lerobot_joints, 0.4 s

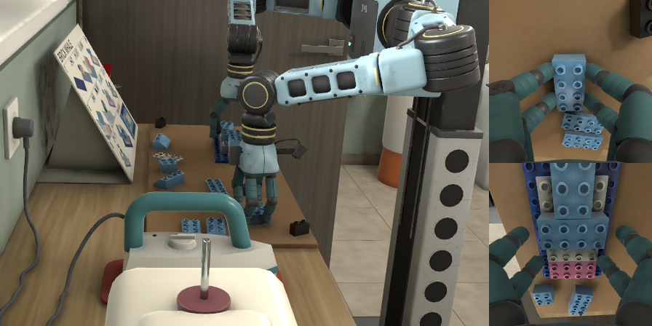R joints 94 25 -106 111 -93 76 -91, 385 -41 53, 1 -1 -100, 100 -5 2, 87, tips 18 -50 131, 19 54 131, -19 38 131, -19 -39 131. L joints 93 85 -110 110 -95 74 126, 400 404 30, 0 0 -100, -17 98 0, 25, tips 19 19 130, 19 -22 131, -19 -21 131, -19 20 130. Torso joints 656. Base. Camera 583 1559 506, -13 -94 -31, -99 12 6
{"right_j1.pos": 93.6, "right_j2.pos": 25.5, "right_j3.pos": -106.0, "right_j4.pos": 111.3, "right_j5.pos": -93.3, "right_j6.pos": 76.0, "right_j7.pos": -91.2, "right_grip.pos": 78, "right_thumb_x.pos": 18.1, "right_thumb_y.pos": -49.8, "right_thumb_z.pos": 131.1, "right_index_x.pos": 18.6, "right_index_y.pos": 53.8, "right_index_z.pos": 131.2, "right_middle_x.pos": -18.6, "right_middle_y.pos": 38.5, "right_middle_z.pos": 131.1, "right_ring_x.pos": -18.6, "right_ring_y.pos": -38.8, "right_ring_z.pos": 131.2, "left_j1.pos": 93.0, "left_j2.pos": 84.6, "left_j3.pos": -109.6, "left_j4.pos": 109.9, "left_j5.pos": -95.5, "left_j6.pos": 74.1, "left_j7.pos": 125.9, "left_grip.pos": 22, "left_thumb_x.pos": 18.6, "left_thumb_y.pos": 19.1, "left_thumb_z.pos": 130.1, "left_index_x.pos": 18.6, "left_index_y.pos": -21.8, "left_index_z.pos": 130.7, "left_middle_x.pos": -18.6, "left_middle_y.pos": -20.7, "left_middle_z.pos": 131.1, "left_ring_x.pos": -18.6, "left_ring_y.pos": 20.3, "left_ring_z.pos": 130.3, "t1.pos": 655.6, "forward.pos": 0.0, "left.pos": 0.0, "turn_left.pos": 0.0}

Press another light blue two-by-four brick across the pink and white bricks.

{"right_j1.pos": 95.3, "right_j2.pos": 26.2, "right_j3.pos": -104.0, "right_j4.pos": 111.9, "right_j5.pos": -90.4, "right_j6.pos": 77.9, "right_j7.pos": -91.9, "right_grip.pos": 68, "right_thumb_x.pos": 18.1, "right_thumb_y.pos": -46.7, "right_thumb_z.pos": 131.4, "right_index_x.pos": 18.6, "right_index_y.pos": 45.8, "right_index_z.pos": 131.2, "right_middle_x.pos": -18.6, "right_middle_y.pos": 45.2, "right_middle_z.pos": 131.2, "right_ring_x.pos": -18.6, "right_ring_y.pos": -45.8, "right_ring_z.pos": 131.2, "left_j1.pos": 94.7, "left_j2.pos": 85.7, "left_j3.pos": -107.8, "left_j4.pos": 111.2, "left_j5.pos": -94.3, "left_j6.pos": 77.5, "left_j7.pos": 125.4, "left_grip.pos": 9, "left_thumb_x.pos": 18.6, "left_thumb_y.pos": -5.9, "left_thumb_z.pos": 118.1, "left_index_x.pos": 18.6, "left_index_y.pos": 16.9, "left_index_z.pos": 108.2, "left_middle_x.pos": -18.6, "left_middle_y.pos": 18.1, "left_middle_z.pos": 107.7, "left_ring_x.pos": -18.6, "left_ring_y.pos": -15.9, "left_ring_z.pos": 109.1, "t1.pos": 655.8, "forward.pos": 0.0, "left.pos": -0.1, "turn_left.pos": 0.0}
